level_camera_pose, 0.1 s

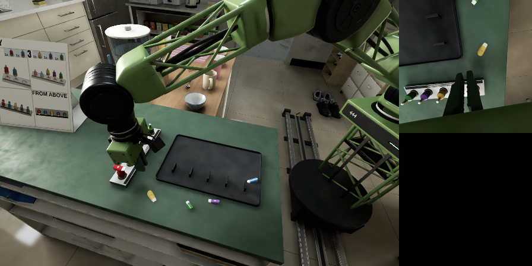R -137 440 312, 10 99 2, -15 3 -99, 8. Base. Camera 497, 3 69 72, 100 -4 0
R466610328510599502485503401008 B500500500

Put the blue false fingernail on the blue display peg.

R481611328521598503492505400019
